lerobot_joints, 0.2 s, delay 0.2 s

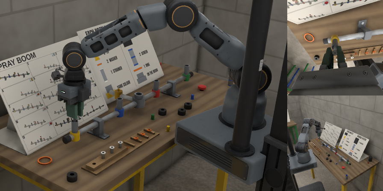R joints -57 45 75 0 61 44, 361 466 127, 0 -1 -100, 22 -98 1, 14. Torso joints 531. Base. Camera -771 1222 798, 67 -62 -41, -66 -75 5
{"j1.pos": -57.2, "j2.pos": 44.9, "j3.pos": 75.1, "j4.pos": -0.1, "j5.pos": 60.5, "j6.pos": 44.4, "grip.pos": 15, "t1.pos": 531.5, "forward.pos": 0.0, "left.pos": 0.0, "turn_left.pos": 0.0}

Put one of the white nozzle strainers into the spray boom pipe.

{"j1.pos": -57.1, "j2.pos": 46.7, "j3.pos": 75.5, "j4.pos": -0.1, "j5.pos": 58.2, "j6.pos": 44.4, "grip.pos": 11, "t1.pos": 531.5, "forward.pos": 0.0, "left.pos": 0.0, "turn_left.pos": 0.0}
